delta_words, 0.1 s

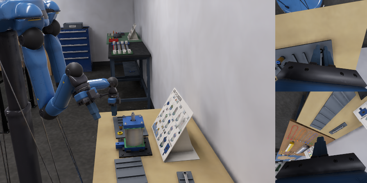R -194 510 1178, 41 86 -30, 59 0 81, 0. L -186 791 1872, 0 100 0, 23 0 97, 12. Base. Camera 843, -1 32 95, 100 3 0

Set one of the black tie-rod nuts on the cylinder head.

R right 0 open 1 L right 10 up 27 near 40 ccw 1 close 12 B500500500
